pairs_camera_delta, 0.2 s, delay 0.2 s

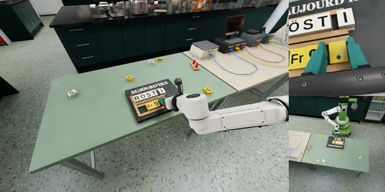R 111 15 583, -29 -7 95, 92 -28 26, 41. Base. Head -29 47. Camera 496, 0 -68 -73

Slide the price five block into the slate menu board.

position x=+40 y=-44 z=-25 rotation rx=-4.0 ry=+9.5 rz=+8.6 grip=+19 | base forward=+0 left=+0 turn_left=+0.0
